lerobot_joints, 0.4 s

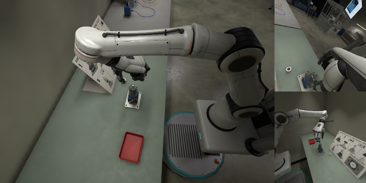R joints 1 31 65 -86 155 81, 585 -98 210, 0 -2 -100, -88 -48 1, 68, tips 22 22 176, 34 111 178, 9 112 178, -14 57 94, -30 55 85. Torso joints 486. Base. Camera 543 300 722, 2 -53 -85, -100 -5 1
{"j1.pos": 0.9, "j2.pos": 31.1, "j3.pos": 65.3, "j4.pos": -86.0, "j5.pos": 154.6, "j6.pos": 81.5, "grip.pos": 50, "thumb_x.pos": 21.6, "thumb_y.pos": 22.0, "thumb_z.pos": 176.2, "index_x.pos": 33.6, "index_y.pos": 110.9, "index_z.pos": 177.8, "middle_x.pos": 8.7, "middle_y.pos": 111.5, "middle_z.pos": 177.7, "ring_x.pos": -14.2, "ring_y.pos": 57.2, "ring_z.pos": 93.9, "little_x.pos": -30.1, "little_y.pos": 55.4, "little_z.pos": 84.7, "t1.pos": 485.6, "forward.pos": 0.0, "left.pos": 0.0, "turn_left.pos": 0.0}

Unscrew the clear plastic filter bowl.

{"j1.pos": 2.0, "j2.pos": 32.5, "j3.pos": 64.9, "j4.pos": -84.3, "j5.pos": 154.6, "j6.pos": 82.3, "grip.pos": 50, "thumb_x.pos": 21.7, "thumb_y.pos": 21.8, "thumb_z.pos": 176.1, "index_x.pos": 33.6, "index_y.pos": 110.6, "index_z.pos": 177.6, "middle_x.pos": 8.7, "middle_y.pos": 111.6, "middle_z.pos": 177.5, "ring_x.pos": -14.2, "ring_y.pos": 57.2, "ring_z.pos": 94.0, "little_x.pos": -30.4, "little_y.pos": 55.4, "little_z.pos": 84.9, "t1.pos": 485.6, "forward.pos": -0.2, "left.pos": 0.0, "turn_left.pos": 0.0}
